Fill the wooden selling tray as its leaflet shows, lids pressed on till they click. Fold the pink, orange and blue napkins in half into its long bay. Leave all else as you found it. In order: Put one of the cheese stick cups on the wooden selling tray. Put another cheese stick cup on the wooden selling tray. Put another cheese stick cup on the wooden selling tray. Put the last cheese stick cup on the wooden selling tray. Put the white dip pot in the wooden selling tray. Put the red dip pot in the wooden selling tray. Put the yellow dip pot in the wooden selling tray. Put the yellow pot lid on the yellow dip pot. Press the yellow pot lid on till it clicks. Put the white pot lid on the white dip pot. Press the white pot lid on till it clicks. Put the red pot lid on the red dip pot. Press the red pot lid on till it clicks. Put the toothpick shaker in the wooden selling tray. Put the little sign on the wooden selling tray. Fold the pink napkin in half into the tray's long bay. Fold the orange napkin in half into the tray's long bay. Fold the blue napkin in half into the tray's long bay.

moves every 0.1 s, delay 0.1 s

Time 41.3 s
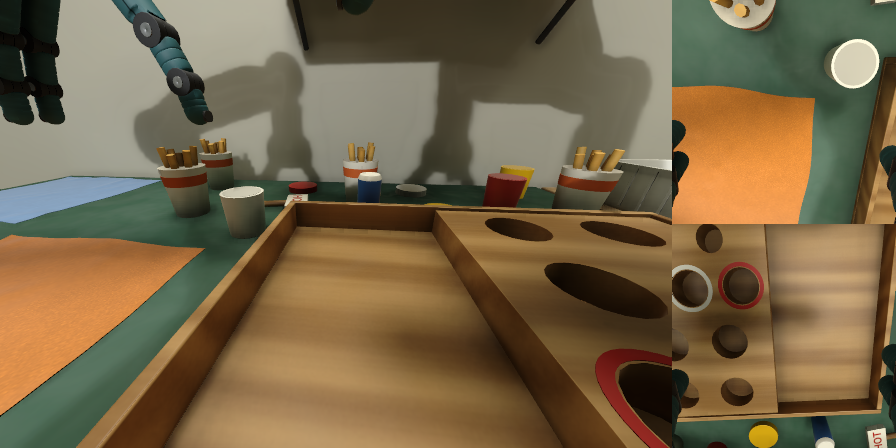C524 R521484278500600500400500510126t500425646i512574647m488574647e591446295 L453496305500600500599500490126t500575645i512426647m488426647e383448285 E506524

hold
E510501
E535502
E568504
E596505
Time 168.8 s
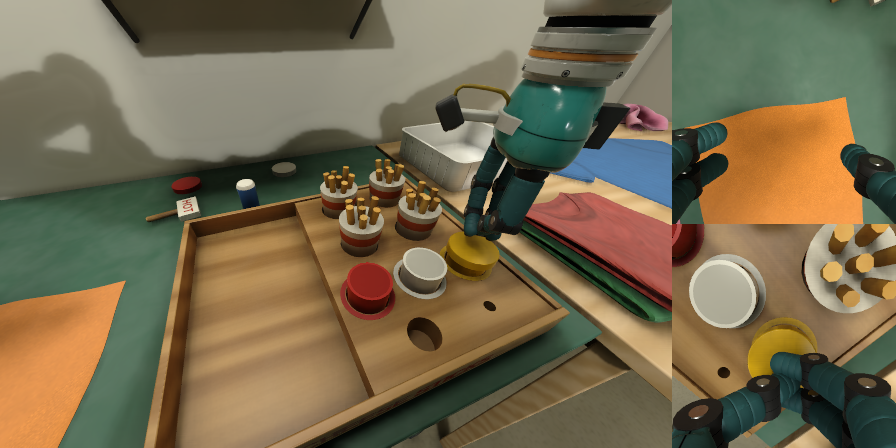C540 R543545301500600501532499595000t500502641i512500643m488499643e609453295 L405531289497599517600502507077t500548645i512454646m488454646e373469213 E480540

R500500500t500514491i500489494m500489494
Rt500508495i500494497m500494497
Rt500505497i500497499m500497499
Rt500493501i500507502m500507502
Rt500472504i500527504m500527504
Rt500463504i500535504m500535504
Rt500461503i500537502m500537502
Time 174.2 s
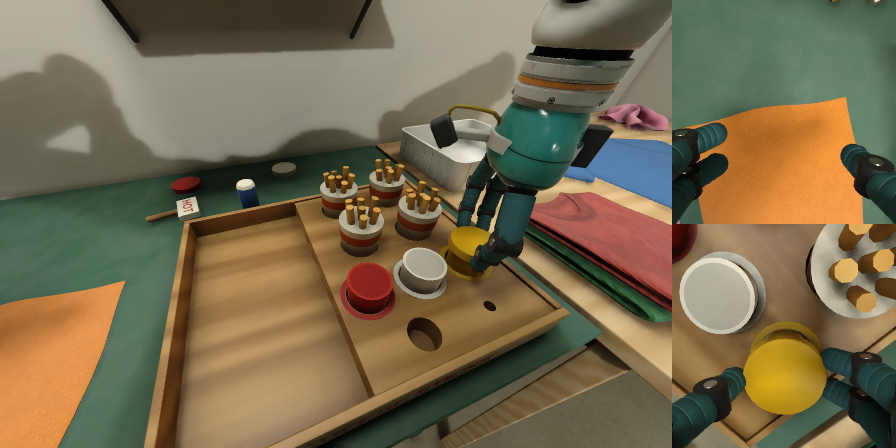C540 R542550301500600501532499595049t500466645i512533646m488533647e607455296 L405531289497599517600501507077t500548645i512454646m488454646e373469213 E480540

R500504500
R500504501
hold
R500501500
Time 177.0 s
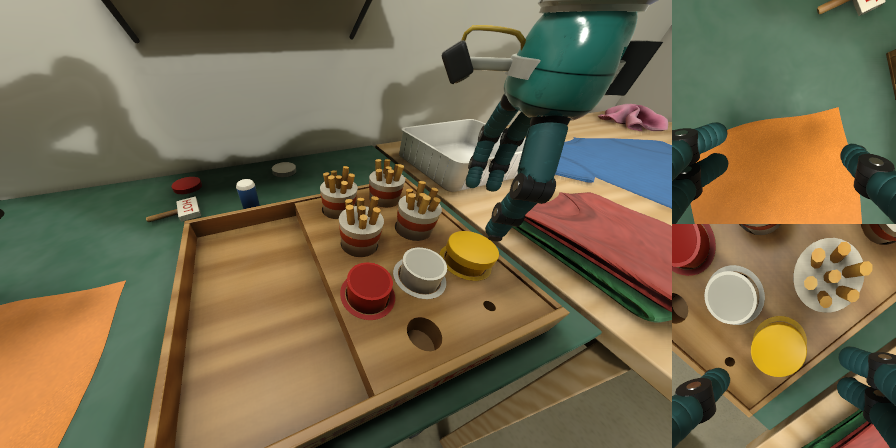C540 R541534304500600502535499594074t500454645i512545646m488545647e610448293 L407533294498598520600501502077t500548645i512454646m488454646e374472216 E480540

R489494513503513505500i500501500m500501500e498495500 L505503510502503500500
R485495514503513505500m500501500 L505503509502502500500
R481495514503513505500i500501500 L504502509502502500500
R479497514503513505500m500501500 L504504509502503500500
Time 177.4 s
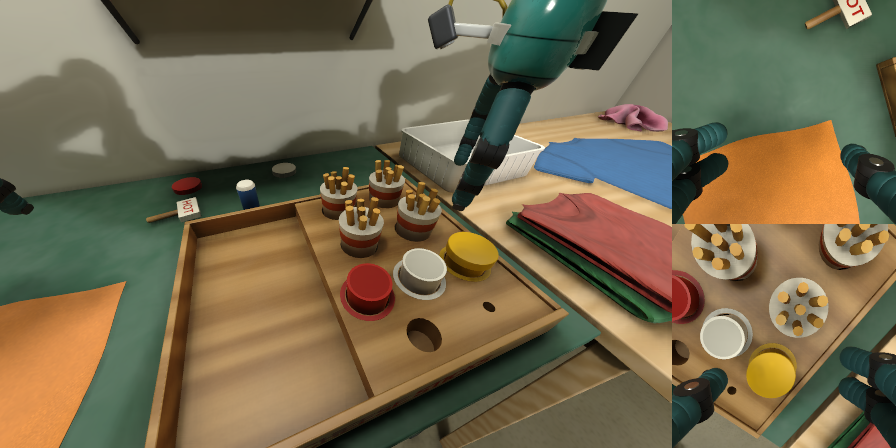C540 R535532310493600507552498585076t500453645i512546646m488546647e607447295 L410535298499597523600501498077t500548645i512454646m488454646e375474219 E480540

R477498515504513505500 L504503510502503500500
R476498515504513505500i500501500m500501500 L505503510502503500500
R476498515504513505500 L505503509502503500500
R476498515504513505500 L505502509502503500500
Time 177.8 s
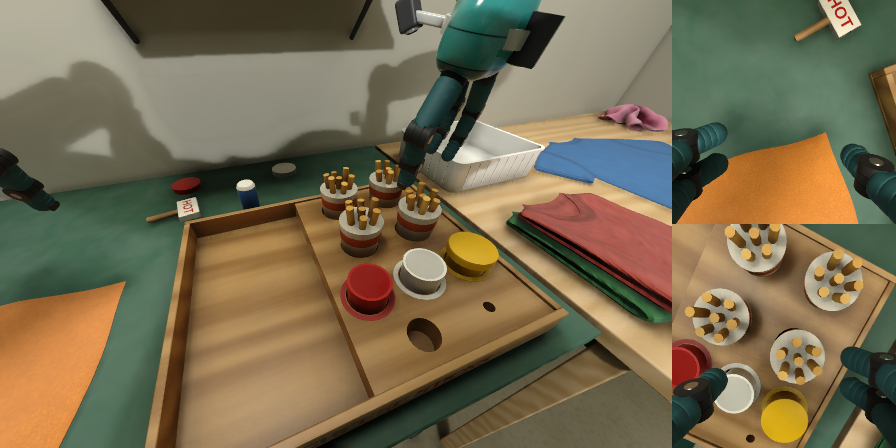C540 R526531316489599513566498575076t500453645i512546646m488546647e603448298 L411536302500597525600501494077t500548645i512454646m488454646e376475221 E480540

R477499515503513505500 L505502509502503499500
R478500514503513504500 L505503510503503499500
R479501514504514503500 L505503510503502500500
R479501513504514502500 L504503509502502500500
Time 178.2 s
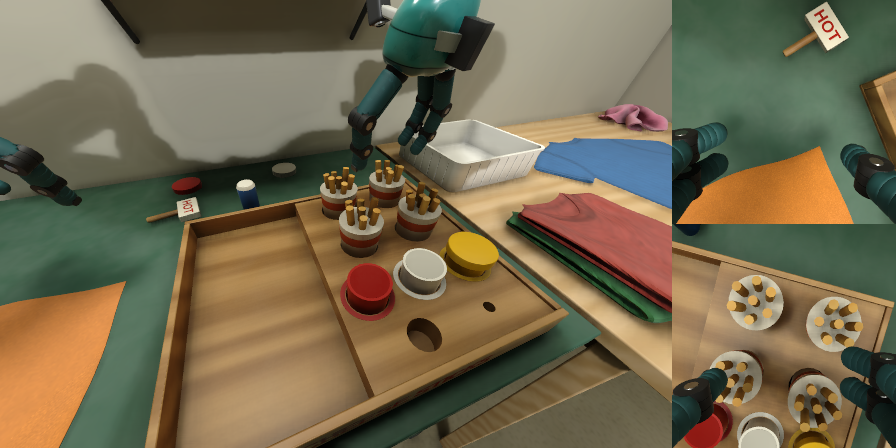C540 R515531324486597522582499558077t500453645i512546646m488546647e593451303 L414537306502596529599501490077t500548645i512454646m488454646e378477224 E480540

R479501513504514502500e475501509 L505503509502503500500
R479501513505514501500 L505503509502503500500
R479502514505513501500 L505502510502503500500
R479503513504513502500 L504503510502503500500
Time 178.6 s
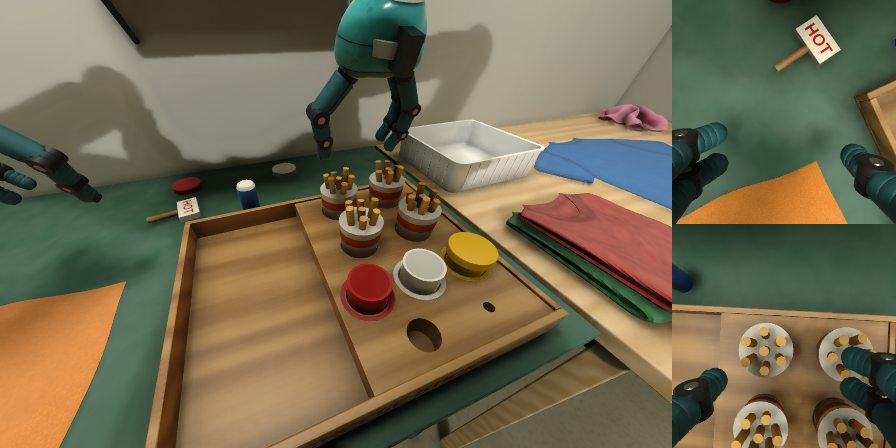C540 R506531330489595531592497540077t500453645i512546646m488546647e582452307 L416539310504595531599501485077t500548645i512454646m488454646e379478227 E480540

R479503513504514502500 L504503509502503500500
R478504513504514502500 L505503509502503500500
R477504513504514501500 L505503509502503500500
R478505513504513501500 L505503509502502500500
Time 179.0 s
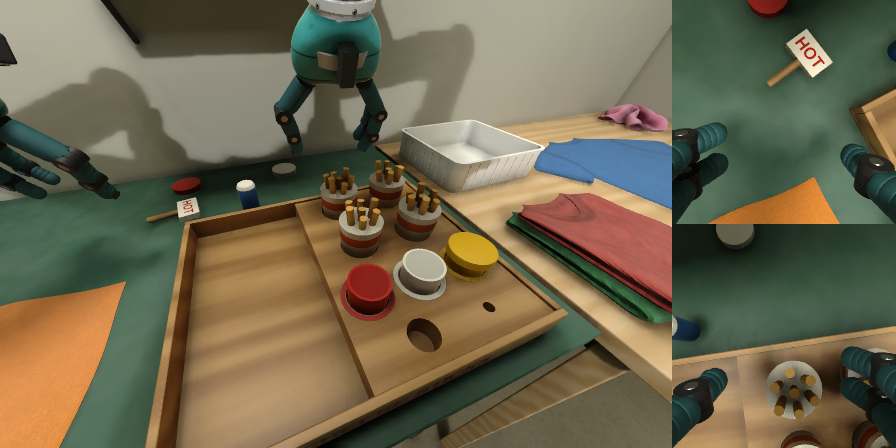C540 R496533336494593537598498519077t500453645i512546646m488546647e570455310 L418540314505594534598502481077t500548645i512454646m488454646e381480229 E480540

R480505512504512501500 L504502509502502500500
R483504510503511501500 L504502508502502500500
R488503507502507501500 L502502505
R493502504502504501500 L501501502501501500500
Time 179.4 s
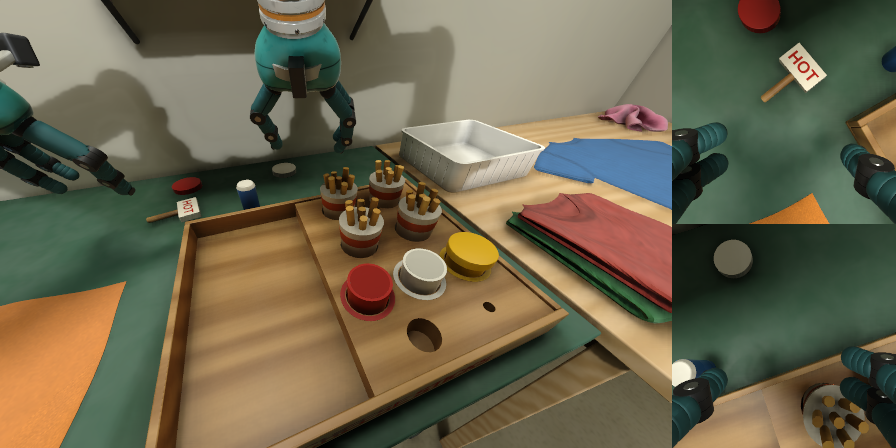C540 R489535340499591542600499504077t500453645i512546646m488546647e560458310 L420541318506593536598502479077t500548645i512454646m488454646e382481231 E480540

R497501502 L501500501
hold
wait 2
R500499500 L500499500
R500498500e501498503 L500498500e497497501
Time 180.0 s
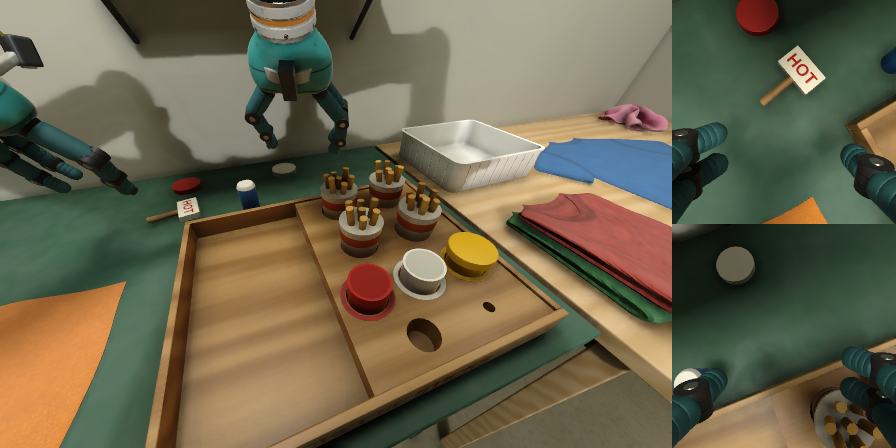C540 R488535341500590543600499502077t500453645i512546646m488546647e559459310 L420541318506593536597502478077t500548645i512454646m488454646e382481231 E480540

R500498500e502500506 Le494499502
Re502504509 Le492505503
R500497500e503506510 L500496501e491507504
Re504508511 Le490508504
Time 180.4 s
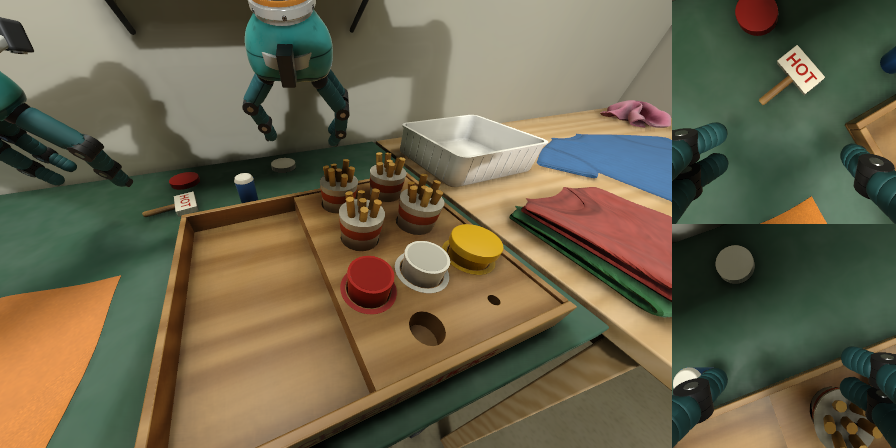C540 R487527336499590543600499504077t500453645i512546646m488546647e559452310 L419533312506593536598502479077t500548645i512454646m488454646e380475226 E480540

Re503510512 Le490510505
Re503512512 L499498500e490512505
Re503513511 L500498500e491514505
Re503514509 L500498500e492514505
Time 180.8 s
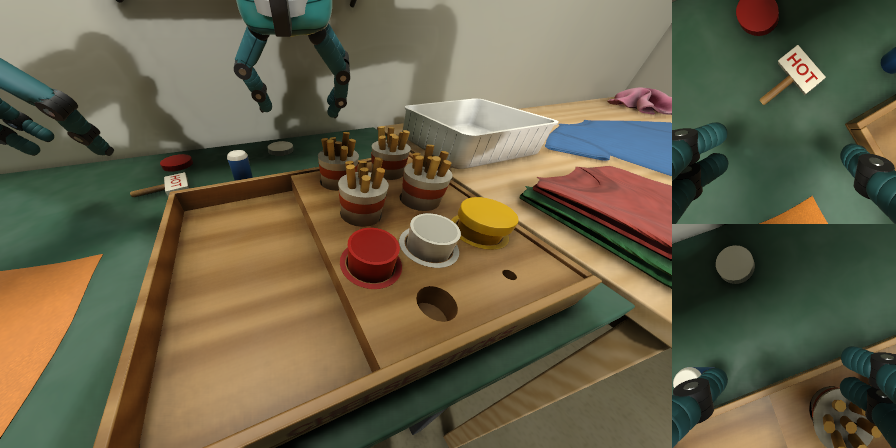C540 R489521341499590543600500504077t500453645i512546646m488546647e562452321 L420527318506593537598502479077t500548645i512454646m488454646e377475234 E480540

R500499500e502514508 Le493514505
Re501514507 L500499500e494514505
Re501515506 Le495515505
Re501514505 Le496515505
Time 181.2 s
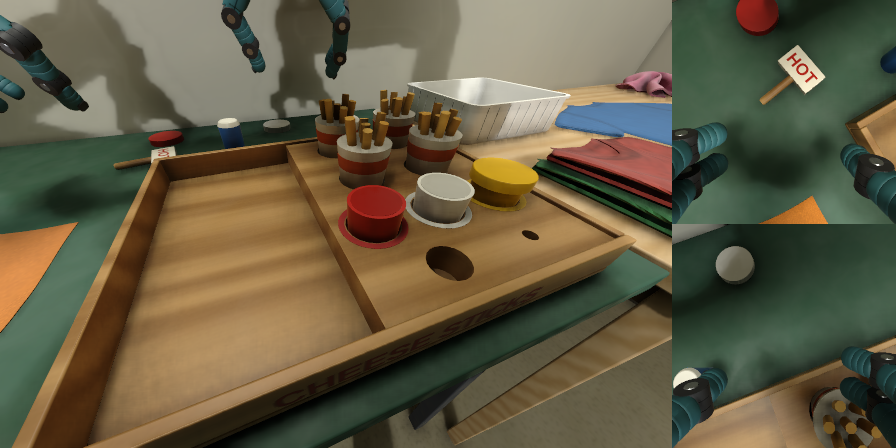C540 R490507339499590543600500502077t500453645i512546646m488546647e564444320 L422513317506593537598502478077t500548645i512454646m488454646e375467236 E480540

R500500500e500514504 L500500500e497515505
Re500514504 Le497514504
R500501499e500512503 L500500500e498511504
Re500510502 Le499510503
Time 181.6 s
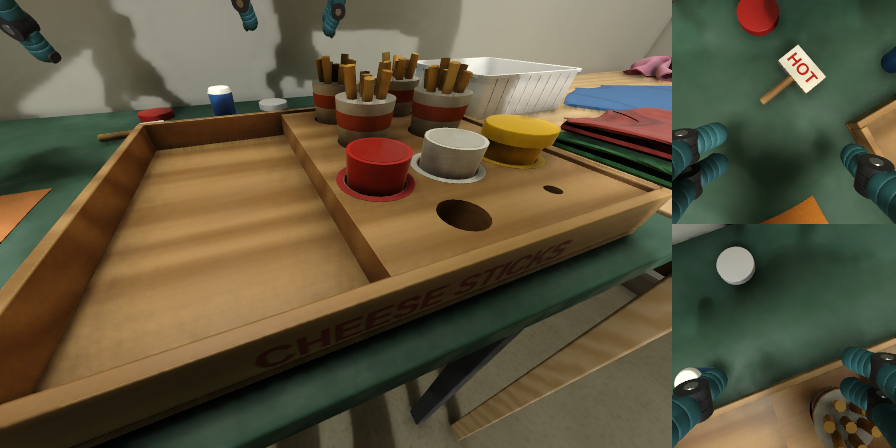C540 R487499343499590543600500504077t500453645i512546646m488546647e562442327 L419505319506593537598502480077t500548645i512454646m488454646e372465239 E480540

Re500507501 Le499508502
Re499506501 L500502500e499506502
R500502500 Le500505502
hold
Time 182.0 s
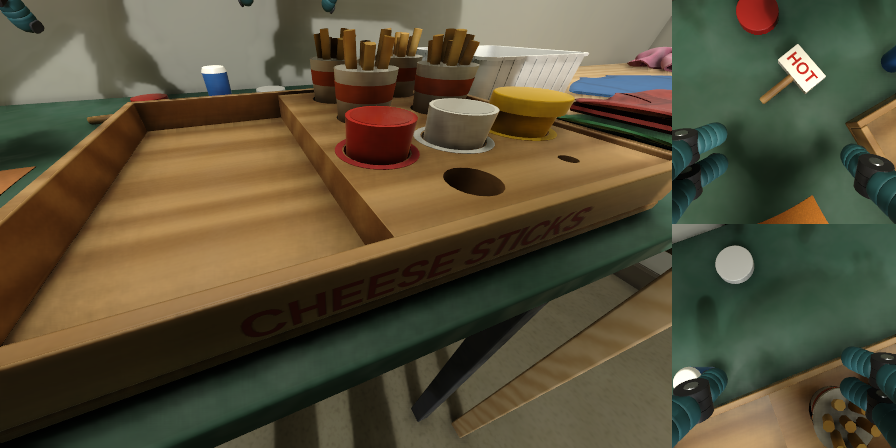C540 R486494342500590543600499502077t500453645i512546646m488546647e560440326 L417500320506593537598502478077t500548645i512454646m488454646e369462242 E480540

hold
hold
hold
hold
R499503502500501500500 L500503502
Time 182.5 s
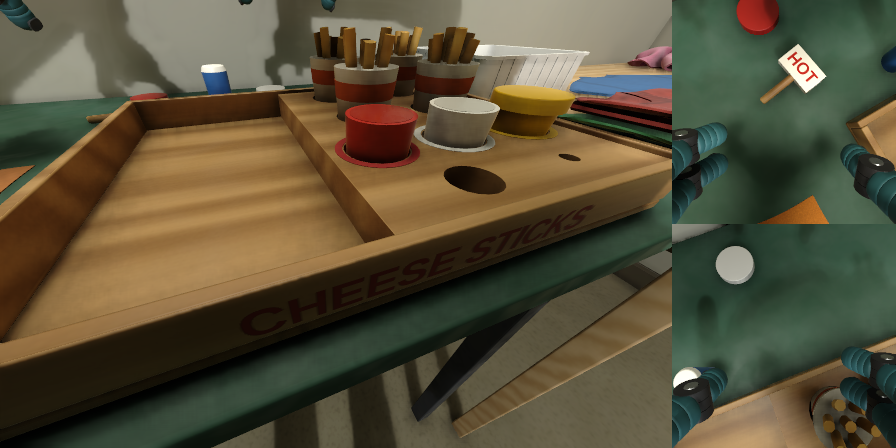C540 R486494343499590543600500502077t500453645i512546646m488546647e560440326 L417500320506593537598502478077t500548645i512454646m488454646e369462242 E480540

R498506505 L500505505
R496510509500502500500 L499509509
R494514513500502500500 L498512514501500499500
R492517516501503500500 L497515518
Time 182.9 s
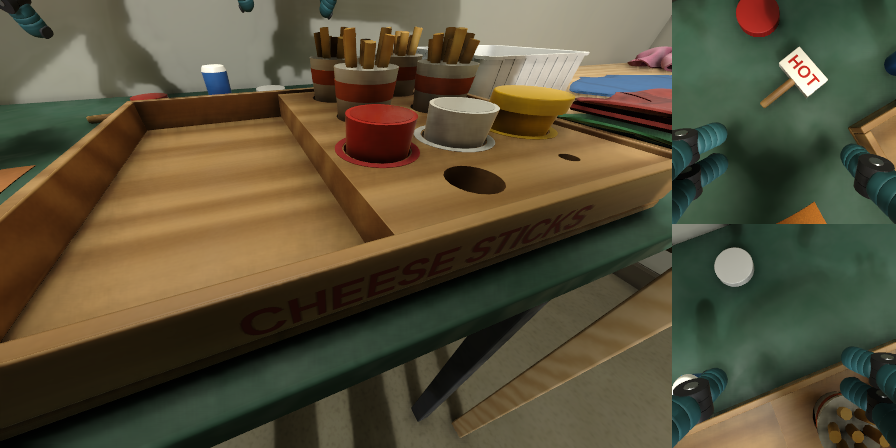C540 R485496345500590543600500500077t500453645i512546646m488546647e559441326 L417502322506593537598502478077t500548645i512454646m488454646e370464243 E480540

R491518518502504500500 L498516520
R491518519502504500500 L499516521501500500500
R491518519501503500500 L499515523502500500500
R491517520500503501500 L500514523
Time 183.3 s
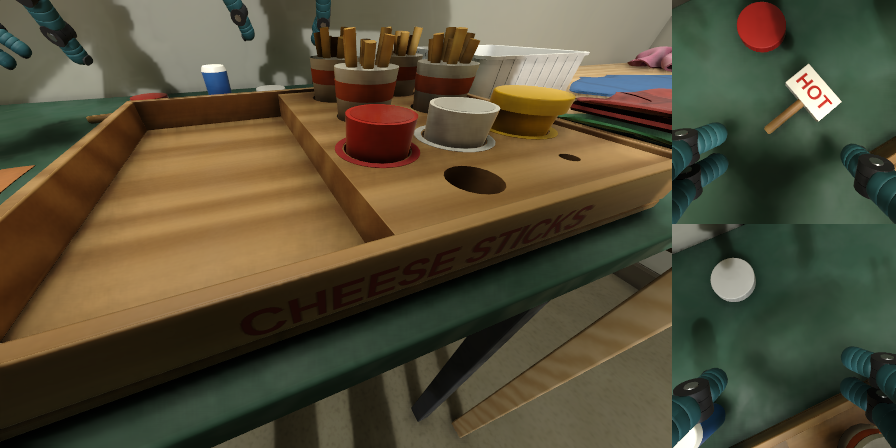C540 R481505353503589545600499495077t500453645i512546646m488546647e553447328 L416509332507592538598501478077t500548645i512454646m488454646e373469249 E480540

R490518520498504501500 L500512523500501500500
R489517521497504500500 L501511524499501500500
R489517521497504500500 L501511525498501500500
R489516521497503501500 L502509526498501501500
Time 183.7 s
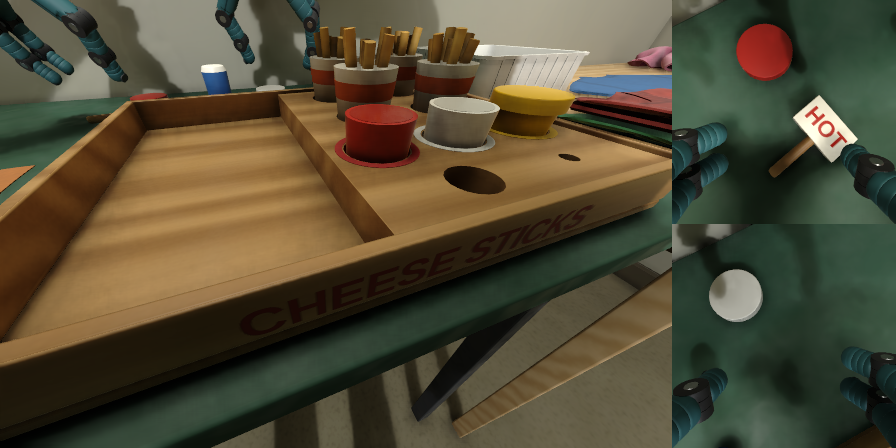C540 R477512362505591541599499489077t500453645i512546646m488546647e546452328 L416515342508593537597501477077t500548645i512454646m488454646e379472257 E480540

R490514522496503501500 L502508526498500501500
R489510523495504501500 L501507525496500501500
R489507524493504501500 L500507524494500501500
R490505523492503502500 L500505523494500502500
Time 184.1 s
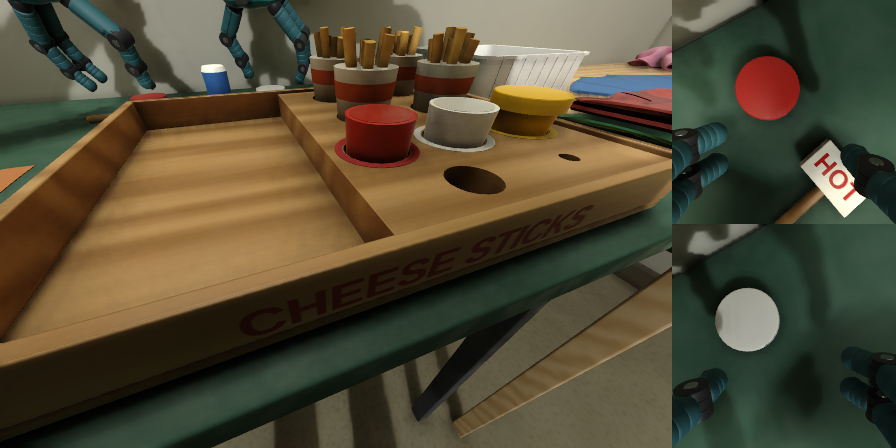C540 R473518370507593535599499484077t500453645i512546646m488546647e540455327 L417518352507594533597501476077t500548645i512454646m488454646e385472264 E480540

R492504520493503502500 L499504519494500502500
R494502515495503501500 L500502513495500502500
R496500509497502501500 L500501508497500501500
R498500504
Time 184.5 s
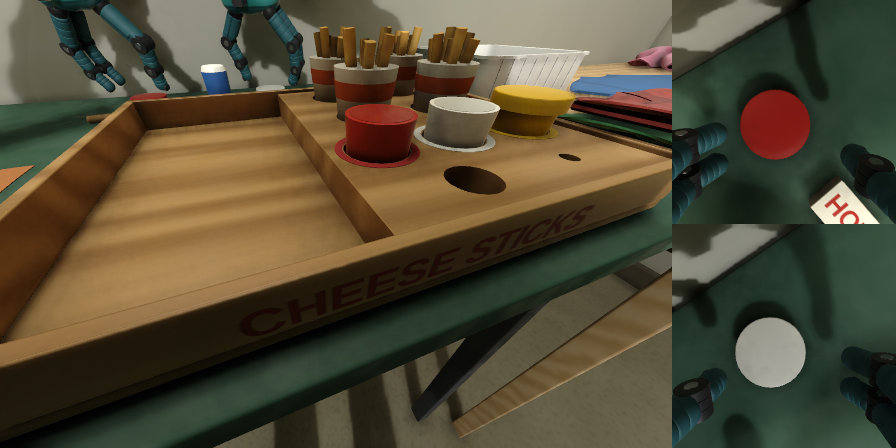C540 R470520378506597524598499479077t500453645i512546646m488546647e529458325 L417520359505597524597501476077t500548645i512454646m488454646e396470274 E480540

R499501501500500500500 L500500501
hold
hold
R501501502499500500500 L499502501499500500500
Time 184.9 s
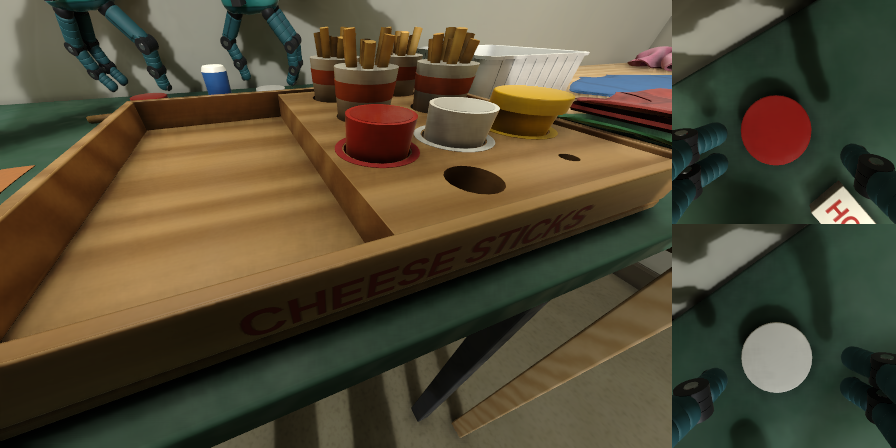C540 R469520379506597523598499479077t500453645i512546646m488546647e527459324 L417520360505597523597501476077t500548645i512454646m488454646e397469275 E480540

R500503503m500499500 L499504503498500501500
R499506504498500501500 L500506505498500501500
R498507505496500501500t500501500i500499500 L499507505497500501500t500499500i500501500m500501500
R498508505496501501500t500504500i500496500m500497500 L499508506496500501500
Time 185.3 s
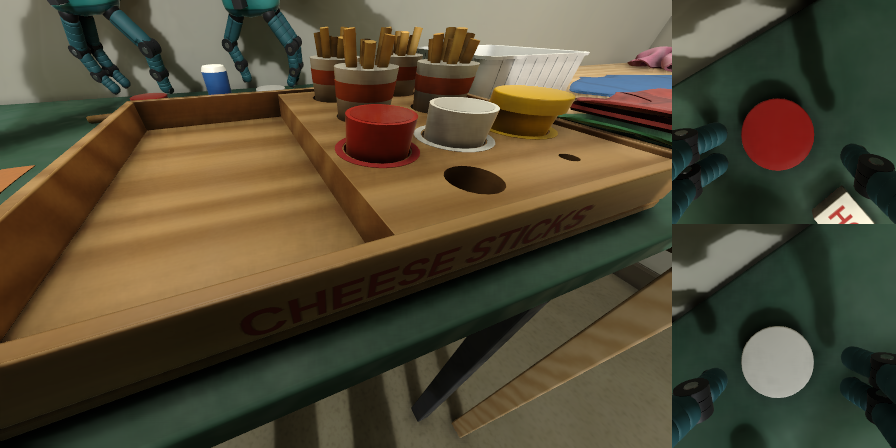C540 R469521380505598521598499479077t500453645i512546646m488546647e526460324 L416521362504598521597501476077t500548645i512454646m488454646e400469277 E480540

R498508505497501501500t500501500i500499500m500499500 L499508506496500502500
R500506504497501500500 L500507504
R500504502498500500500 L500504503498500501500
L499502501
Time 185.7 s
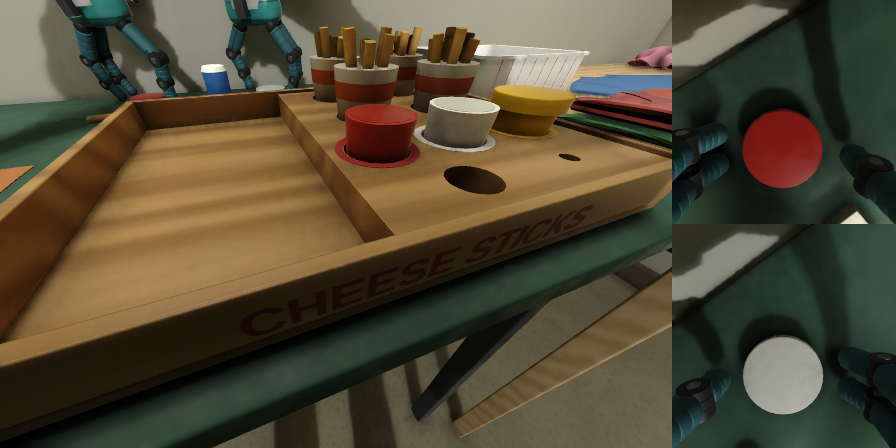C540 R469525382505599515597499478073t500454645i512545646m488545647e519462321 L416525364502599516597502476076t500547645i512454646m488454646e407469280 E480540

R500501501
hold
Rm500501500
hold
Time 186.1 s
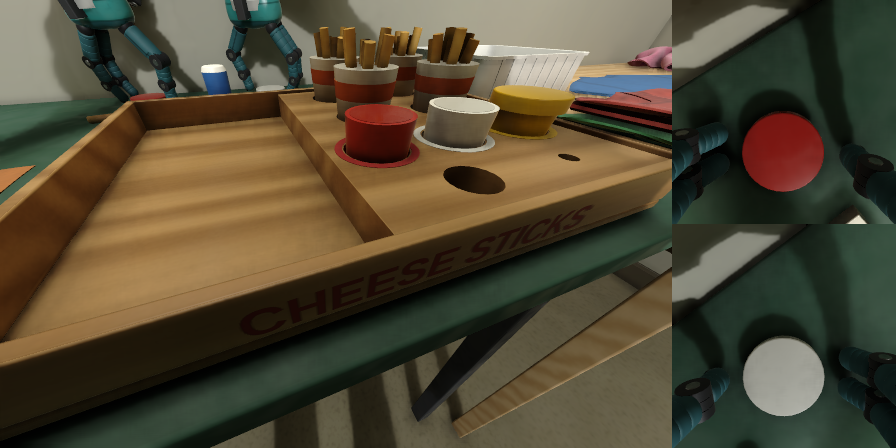C540 R468525382505599514598499478074t500454645i512545646m488545647e518462320 L416525364501599514597502476075t500547645i512455646m488455646e408468281 E480540

hold
Rt500505500i500495500m500495500 Lt500496500i500505500m500505500
hold
Rt500505500i500495500 Lt500496500i500505500m500505500
Rt500505500i500495500m500495500 Lt500495500i500505500m500505500
Rt500505500i500495500m500495500 Lt500495500i500505500m500505500
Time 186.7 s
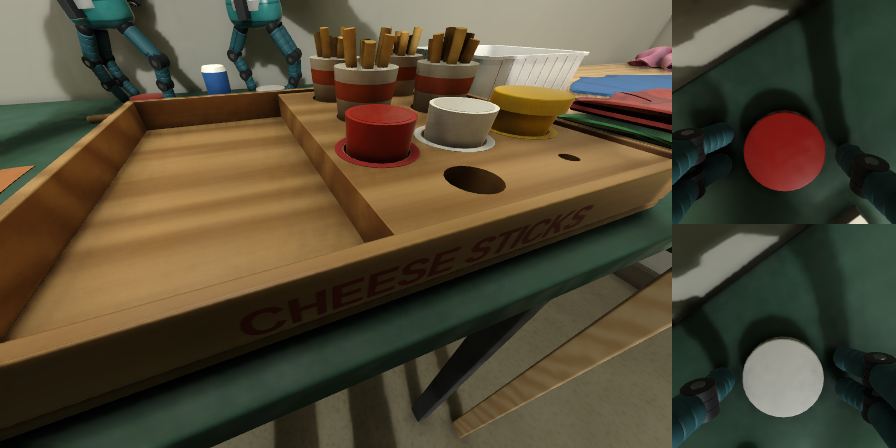C540 R469525382505599514598498478066t500459645i512540646m488543646e518462320 L416525364501599514597502476068t500543645i512459646m488457646e408468281 E480540

Rt500505500i500495500m500495500 Lt500495500i500505500m500505500
Rt500505500i500495500m500495500 Lt500495500i500505500m500505500
Rt500505500i500495500m500495500 Lt500495500i500505500m500505500
Rt500504500i500495500m500495500 Lt500495500i500505500m500505500
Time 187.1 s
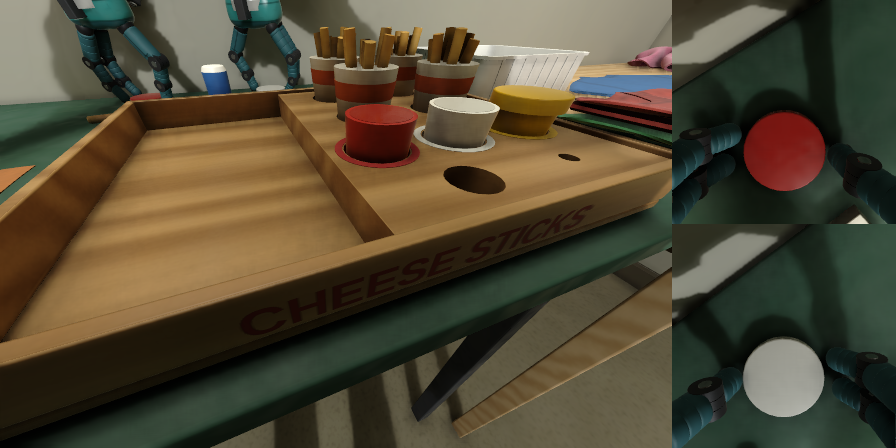C540 R469525382505599514598498478056t500464645i512535646m488540646e518462320 L416525364501599514597502476058t500537645i512465647m488459646e408468281 E480540

Rt500504500i500495500m500495500 Lt500495500i500505500m500500501
Rt500499500i500500501m500495500 Lt500499500i500501500
Rt500499500i500501500m500495500 Lt500497499i500503499m500503500
Rm500495500 Lt500494499i500505499m500506499
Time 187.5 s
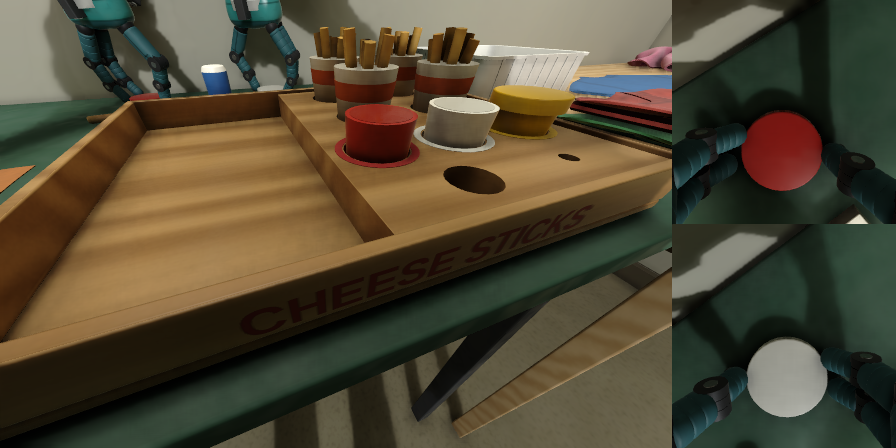C540 R469525382505599514598499478052t500466645i512533647m488536647e518462320 L416525364501599514597502476054t500534646i512467647m488460647e408468281 E480540

Rm500495500 Lt500491498i500507499m500508499
Li500507499
Rm500495500 Lt500491499i500510499
Rt500502500i500499500m500499500
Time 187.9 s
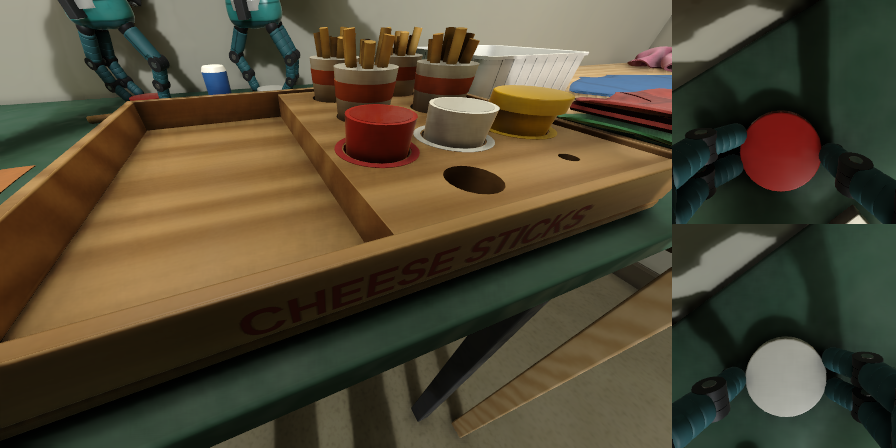C540 R469525382505599514598498478052t500465645i512534647m488535647e518462320 L416525364501599514597502476049t500532645i512467646m488465646e408468281 E480540

Rt500505499i500496499m500497499
Rt500509499i500493499m500494499 Lt500491498
Ri500493499m500492499
Rt500508499i500493499m500492499
Rt500508498i500493499m500491499
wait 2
R500498499501500500500 L500498499501500500500
R501494496502500500500 L500495497502500499500
